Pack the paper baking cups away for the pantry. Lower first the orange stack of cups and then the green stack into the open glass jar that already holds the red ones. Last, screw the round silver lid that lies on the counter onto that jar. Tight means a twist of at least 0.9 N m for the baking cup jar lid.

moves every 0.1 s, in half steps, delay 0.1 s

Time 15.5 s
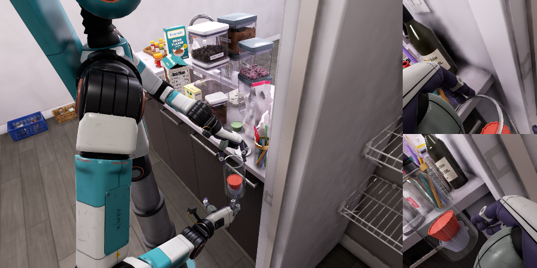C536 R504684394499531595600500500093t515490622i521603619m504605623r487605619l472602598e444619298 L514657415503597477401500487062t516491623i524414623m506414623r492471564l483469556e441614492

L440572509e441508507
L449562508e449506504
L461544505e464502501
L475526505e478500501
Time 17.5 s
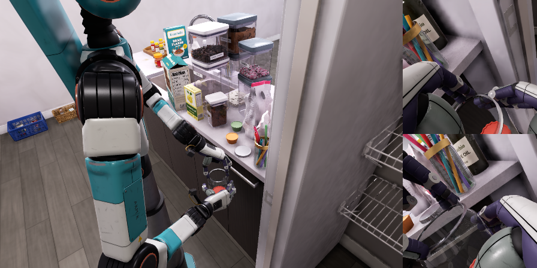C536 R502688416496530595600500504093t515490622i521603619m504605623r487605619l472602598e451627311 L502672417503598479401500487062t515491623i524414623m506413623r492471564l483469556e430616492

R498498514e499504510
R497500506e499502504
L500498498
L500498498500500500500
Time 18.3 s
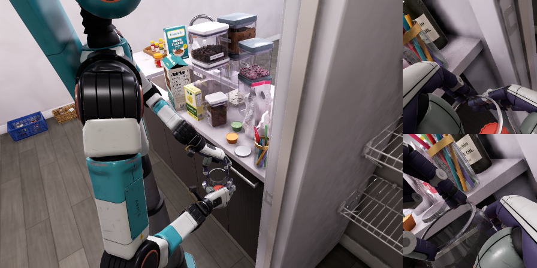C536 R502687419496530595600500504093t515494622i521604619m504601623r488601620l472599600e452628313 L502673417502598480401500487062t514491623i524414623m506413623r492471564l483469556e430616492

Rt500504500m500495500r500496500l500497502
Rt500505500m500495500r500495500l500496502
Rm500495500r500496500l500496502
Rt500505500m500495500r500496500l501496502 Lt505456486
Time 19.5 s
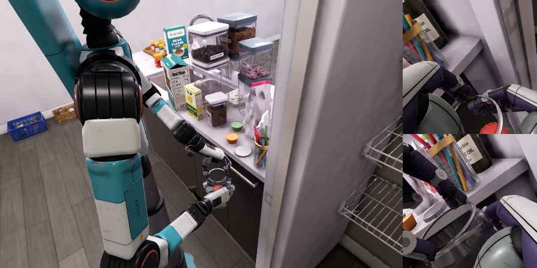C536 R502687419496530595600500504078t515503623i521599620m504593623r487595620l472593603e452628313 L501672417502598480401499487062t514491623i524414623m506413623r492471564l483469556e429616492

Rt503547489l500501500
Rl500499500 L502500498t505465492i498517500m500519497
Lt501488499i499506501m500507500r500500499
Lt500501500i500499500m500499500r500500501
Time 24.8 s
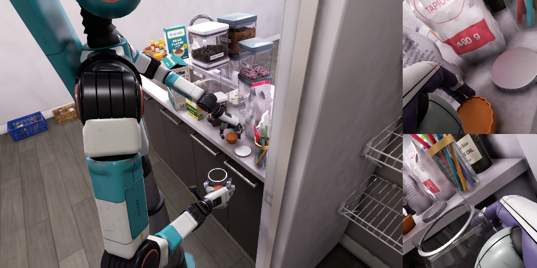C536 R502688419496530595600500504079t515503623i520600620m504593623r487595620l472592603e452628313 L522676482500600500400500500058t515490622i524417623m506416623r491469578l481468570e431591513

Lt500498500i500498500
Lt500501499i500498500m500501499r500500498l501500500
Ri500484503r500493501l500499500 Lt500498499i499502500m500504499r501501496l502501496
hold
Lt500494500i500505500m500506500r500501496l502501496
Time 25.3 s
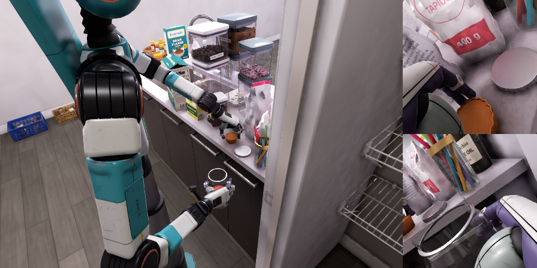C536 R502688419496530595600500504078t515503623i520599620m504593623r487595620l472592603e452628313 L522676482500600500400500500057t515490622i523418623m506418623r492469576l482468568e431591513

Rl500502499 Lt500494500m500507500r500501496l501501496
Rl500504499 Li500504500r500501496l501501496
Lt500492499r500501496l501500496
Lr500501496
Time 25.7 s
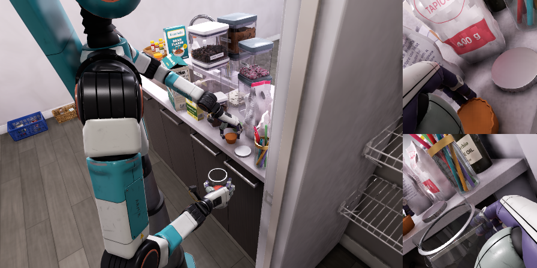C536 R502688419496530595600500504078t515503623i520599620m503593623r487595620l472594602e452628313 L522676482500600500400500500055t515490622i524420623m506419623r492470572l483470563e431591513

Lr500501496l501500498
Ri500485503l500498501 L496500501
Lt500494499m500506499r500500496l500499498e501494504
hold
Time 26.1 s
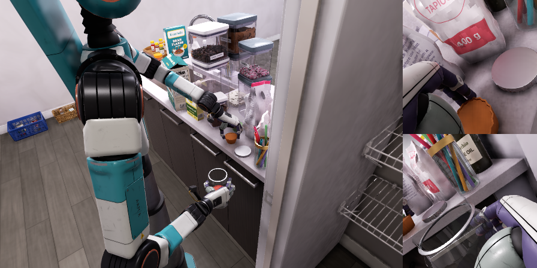C536 R502688419496530595600500504078t515503623i520599620m503593623r487595620l472595602e452628313 L522676482500600500400500500054t516488622i524419623m506419623r492471569l484470560e431591513

R498498498i500484503m501484500l500498501 L498498500
hold
L500494500t499494499i500504500r500500497
L500486500
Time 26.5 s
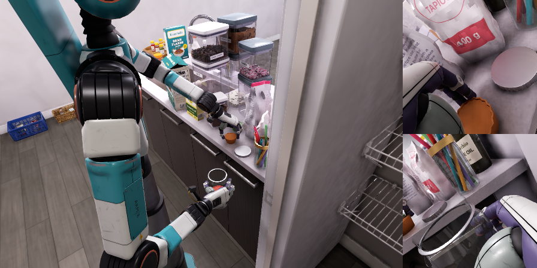C536 R502688419496530595600500504078t515503623i520599620m504593623r487595620l472592603e451628313 L522676482500600500400500500055t516488622i524419623m506419623r492471567l483469558e431590513

L499470494
L498454486
R500498500 L493446473
L488444452
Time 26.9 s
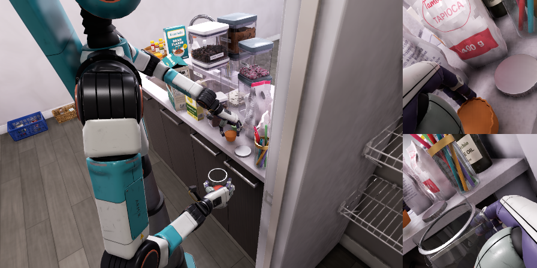C536 R502688419496530595600500504078t515503623i520599620m504594623r487595620l472592603e452628313 L521669480500600500400500499054t515488622i524419623m506419623r492471566l483469558e430587515

Rt502546489i501486503m501483499 L482452431
L477468414502498500500
L472480404
L470486399500496500500e519538476
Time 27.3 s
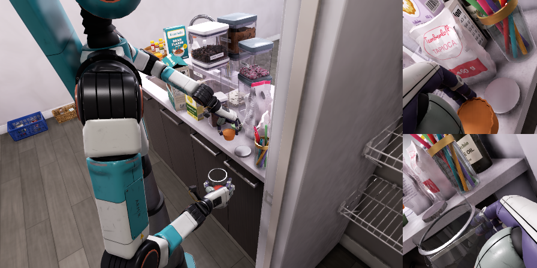C536 R502688419496530595600500504079t515503623i521600620m504594623r487595620l472592603e452628313 L517660464500600500400500499054t515488622i524419623m506419623r492471565l483469558e431591513

L468490399498494500500
L468494399500494500500
L464500399500492500500
L464502399500492500500
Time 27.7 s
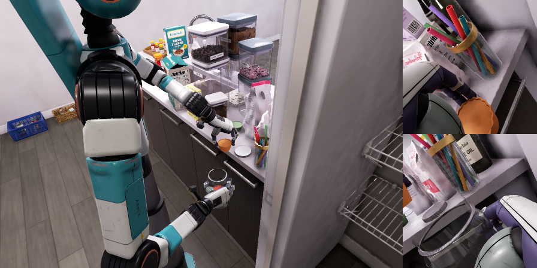C536 R502688419496530595600500504079t515503623i521601620m504594623r487595620l472592603e452628313 L510658442500600500400500494054t515488622i524419623m506419623r492471565l483469558e435603504

L466502403500492500500
L471504412500492500500e522554436
L477506431500494500500
L484504454
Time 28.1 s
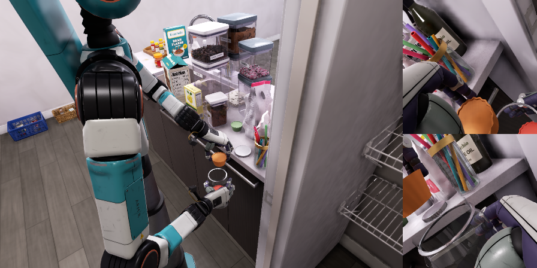C536 R502688419496530595600500504079t515503623i521601620m504594623r487595620l472592603e452628313 L504659424500600500401500488054t515488622i524419623m506419623r492471565l483469558e438613494

L489502474
L495500489
hold
hold
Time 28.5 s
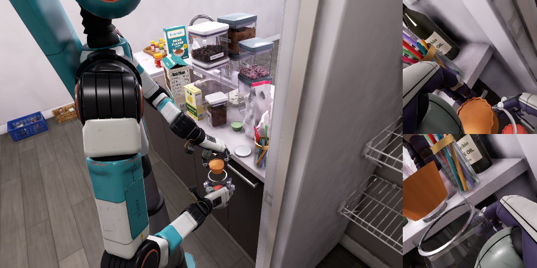C536 R502688419496530595600500504079t515503623i521601620m504594623r487595620l472592603e452628313 L502659417500600500401500487054t515488622i524419623m506419623r492471565l483469558e440617488

L498498500500498500500
hold
L502500500
L502504500
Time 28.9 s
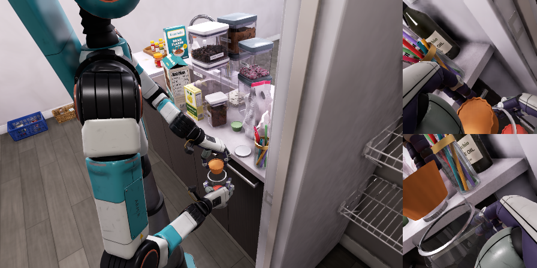C536 R501688419496530595600500504079t514503623i521601620m504594623r487595620l472592603e452628313 L502659417500600500401500486054t515488622i524419623m506419623r492471565l483469558e439617488

Rt504546489i500486503r501492501 L500506502
L498514504
L499522504
L499528504
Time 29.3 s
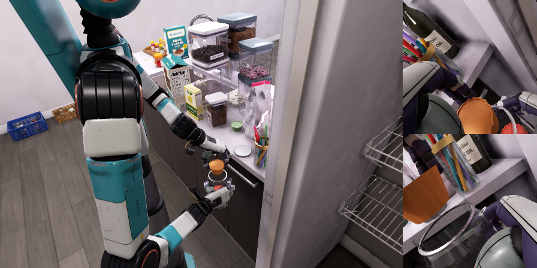C536 R502688419496530595600500504078t515503623i521600620m504594623r487595620l472592603e452628313 L502661417500600500401500486054t515488622i524419623m506419623r492471565l483469558e439617488

R498498500 L498530504
L498524502
L500516500
L500510500t500497500i500502500m500503500r500500499
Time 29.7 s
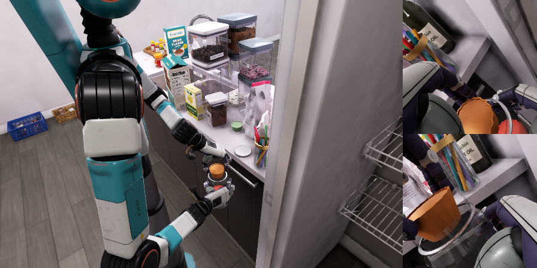C536 R502688419496530595600500504078t515503623i521600620m504594623r487595620l472592603e452628313 L502667418500600500401500486054t515488622i524419623m506419623r492471565l483469558e437618488

Lt501500500i500499500m500499500r500500501l501500500
Lt500501500r499500500l500500499
Li500499500m500499500r500500499l499500500
Lt499501500i500499500r500500499l500500501
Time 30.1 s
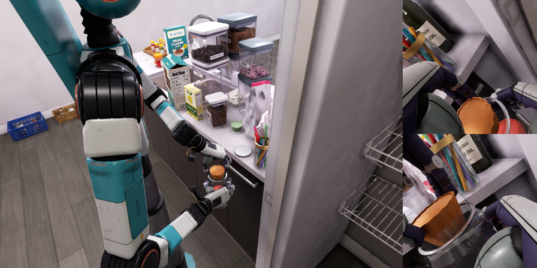C536 R502688419496530595600500504078t515503623i521600620m504594623r487595620l472592603e452628313 L502669418500600500401500486057t516489623i524418623m506417624r492471566l483469558e437618488

Lt500501500m500499500l500500501
Lt500505500i500495500m500495500r500500501
Lt500507499i500493499m500492499r499499504l500500505
Lt500504499m500494499r499499506l500500508
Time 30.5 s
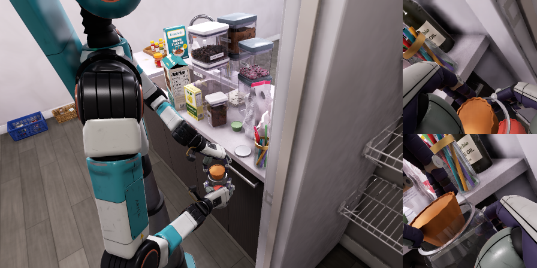C536 R502688419496530595600500504078t515503623i521600620m504594623r487595620l472592603e452628313 L502669418500600500401500486063t515493623i524415623m506414624r492471566l482469558e437618488

Li500497500l500499506
Lr500499503
Lr500499503l500499502
Lr500499503l500499503
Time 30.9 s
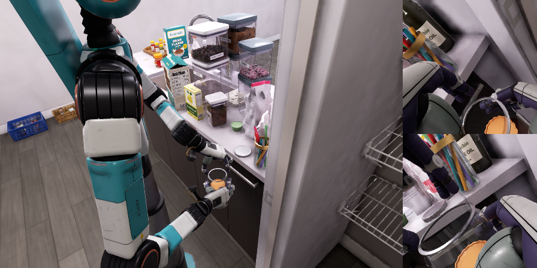C536 R502688419496530595600500504078t515503623i521600620m504594623r487595620l472592603e452628313 L502669418500600500401500486071t515496622i524410623m506410623r491470572l482468564e437618488

Lr500499503
Lr500499503l500499502
Lr500500502l500500502
Lr500500502l500500504
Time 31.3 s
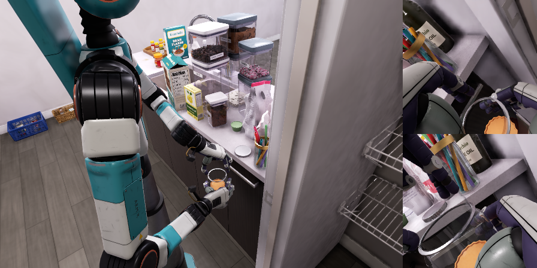C536 R502688419496530595600500504078t515503623i521600620m504594623r487595620l472592603e451628313 L502669418500600500401500486071t515496622i524410623m506410623r492469576l482467567e437618488

hold
hold
L502498500
hold
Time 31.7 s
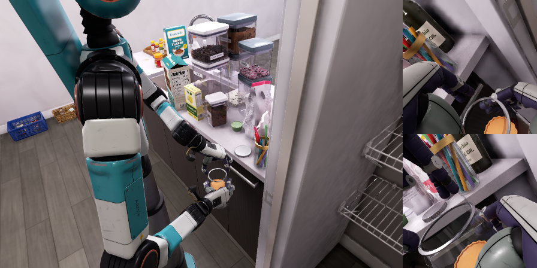C536 R502688419496530595600500504078t515503623i521600620m504594623r487595620l472592603e452628313 L502669418500600500401500486071t515496622i524410623m506410623r492468578l482468571e437618488

hold
hold
L500492502
L499484506502498500500
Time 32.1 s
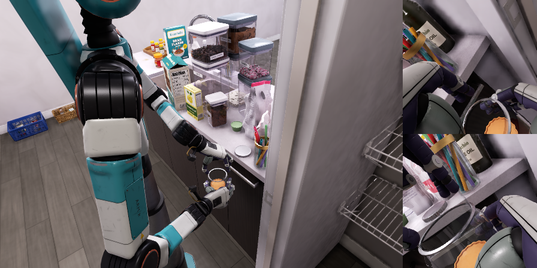C536 R502688419496530595600500504078t515503623i521600620m504594623r487595620l472592603e452628313 L502668418500600500401500486071t515496622i524410623m506410623r492468578l482468571e437618488

L499480522502496500500e504488517
L501478540502494500500t500502500i500497499m500497500
L502482567504492501500t500503500i500496499m500496500
R500498500 L501488585504492502500
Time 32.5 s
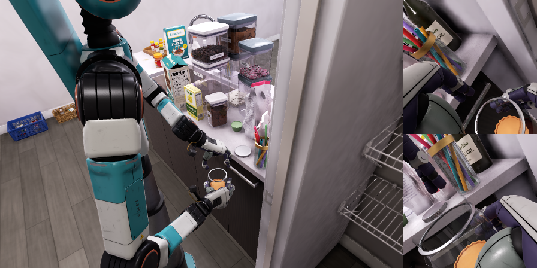C536 R502688419496530595600500504078t515503623i521600620m504594623r487595620l472592603e451628313 L503665423500600501401500483071t515496622i524410623m506409623r492468578l482468571e437615491

L502492595504492502500
L504494599502492500500e470442559
L503492601502492500500e471438557
L503490603504492501500e469440551
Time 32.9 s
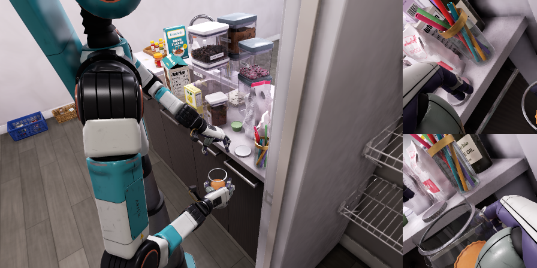C536 R502688419496530595600500504078t515503623i521600620m504594623r487595620l472592603e452628313 L503662446499600504403500477077t515499622i524407622m506406623r492468578l482468571e429602506

L501490601504492501500e468442542
L501490601504492501500e469440538
L501490601504492501500
L504490599504492501500
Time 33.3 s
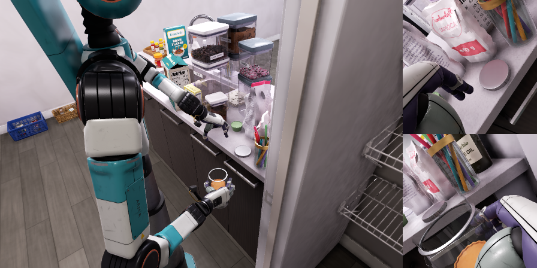C536 R502688419496530595600500504078t515503623i521600620m504594623r487595620l472592603e452628313 L504661466498600506404500471077t515499622i524407622m506406623r492468578l482468571e423592513

L513494592504492501500
L528496582502494500500
L544500570
L555504559502498500500
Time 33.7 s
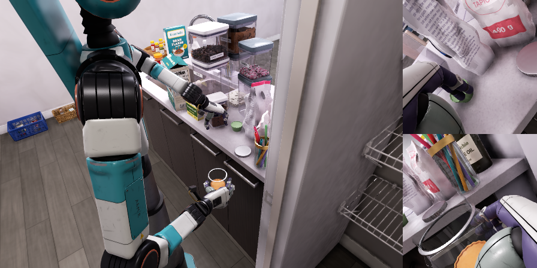C536 R502688419496530595600500504078t515503623i521600620m504594623r487595620l472592603e452628313 L508659488497600508406500466077t515499622i524407622m506406623r492468578l482468571e420582518

L562508552
L564510548
L561516544e541512493
L556520539
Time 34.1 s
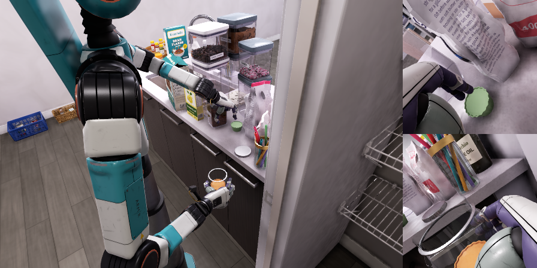C536 R502688419496530595600500504078t515503623i521600620m504594623r487595620l472592603e452628313 L522662500497600509406500465077t515499622i524407622m506406623r492468578l482468571e429585516

L544528532
L531534522
L519528512
Rt503546489i500486503m499483499r501491501 L509518507
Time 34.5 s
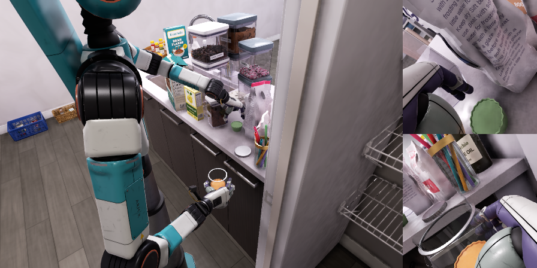C536 R502688419496530595600500504078t515503623i521600620m504594623r487595620l472592603e452628313 L530667506496600509406499465077t515499622i524407622m506406623r492468578l482468571e434588514

L502510502
hold
hold
L500498500
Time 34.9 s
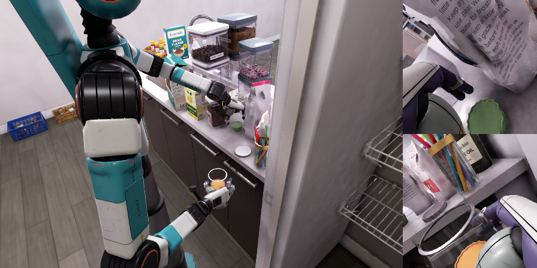C536 R502688419496530595600500504079t515503623i520601620m503593623r487595620l472592603e452628313 L531670507497600509406500465077t515499622i524407622m506406623r492468578l482468571e436590513

hold
L500504500
L500512498498500500500
L498520498
L498524500
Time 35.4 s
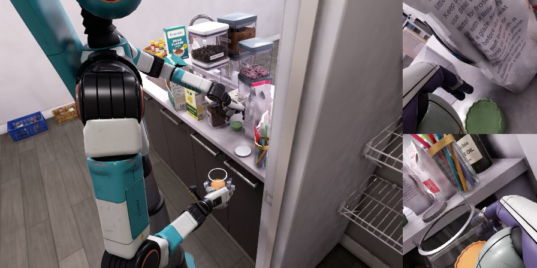C536 R502688419496530595600500504079t515503623i520601620m503593623r487595620l472592603e452628313 L532672507497600508406500465077t515499622i524407622m506406623r492468578l482468571e436591513

L496520499
L498514498
L500508500
R500498500 L500502502
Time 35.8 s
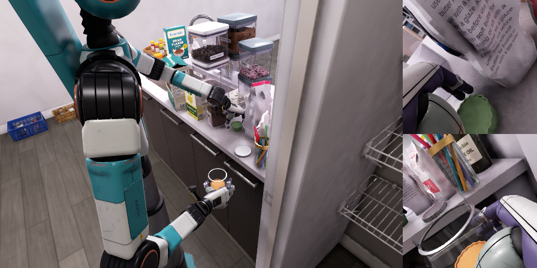C536 R502688419496530595600500504079t515503623i520601620m503593623r487595620l472592603e452628313 L531676507497600508406500465077t515499622i524407622m506406623r492468578l482468571e437593511

hold
Lt500499500i500502500m500502500
Lt500496500i500505501m500506500
Lt500492500i500508501m500509500
